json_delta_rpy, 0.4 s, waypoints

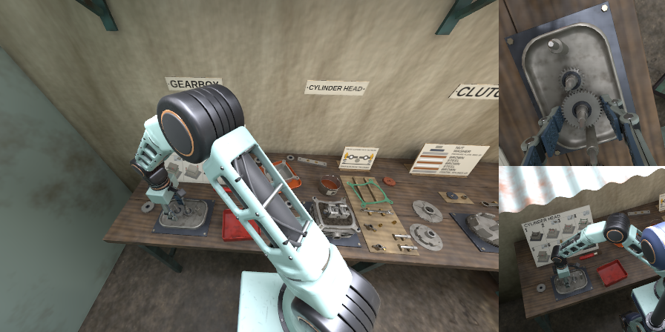R 331 462 52, 1 1 -100, -100 6 -1, 61. Base. Camera 0 139 684, 69 4 -73, 5 -100 0

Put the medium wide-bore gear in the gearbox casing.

{"arm": {"position": {"x": 0.0, "y": -0.1, "z": 9.7}, "rotation": {"roll": -0.1, "pitch": 0.0, "yaw": 0.0}, "grip": 0.48}, "base": {"forward": -0.2, "left": 0.2, "turn_left": 0.0}}
